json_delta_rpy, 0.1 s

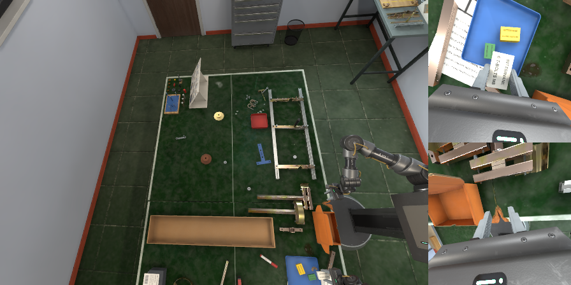R 421 -185 123, 21 23 -95, 3 -97 -23, 36. L 549 309 116, 38 3 -92, 9 -100 0, 42. Base. Camera 1119 -72 1584, 9 -37 -93, -99 0 -10

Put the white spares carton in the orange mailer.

{"left": {"position": {"x": -23.5, "y": -15.9, "z": 0.4}, "rotation": {"roll": 0.0, "pitch": 0.1, "yaw": -1.2}, "grip": 0.35}}
